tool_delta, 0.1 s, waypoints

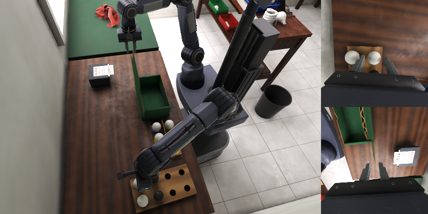R -118 704 821, 1 100 0, -98 1 -22, 25. L -49 861 204, -20 98 -5, -23 0 97, 58. Camera 944, 4 83 56, 100 -5 0

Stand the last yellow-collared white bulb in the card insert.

R500500500500501500500 L495500523499500501500
